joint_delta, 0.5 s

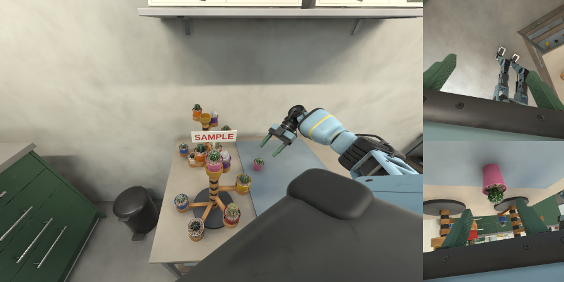R joints 56 68 -33 55 -65 100 71, 425 -543 118, 1 71 -71, -100 1 -1, 68. L joints 25 125 14 115 130 -91 43, 334 396 420, 0 0 -100, 26 -97 0, 110. Torso joints 463. Base. Head -32 40. Camera 150 -46 590, 65 -41 -64, -53 -85 0

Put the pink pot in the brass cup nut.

R496494497495499503490500 L499500500500500500500500 B500500500
